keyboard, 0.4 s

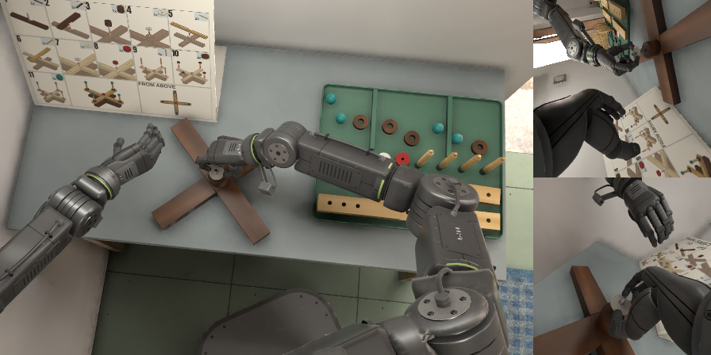R -108 1055 279, -28 94 -18, -93 -23 28, 15, tips 14 20 91, 15 57 92, 5 38 54, -8 35 48, -18 35 44. L -250 955 318, -14 51 85, -99 -2 -15, 49, tips 13 -8 104, 18 -70 106, 3 -70 105, -10 -71 102, -23 -73 91. Base. Camera 1130, 0 97 25, 100 0 0

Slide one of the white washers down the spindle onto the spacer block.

R> f14 x15 L> x1
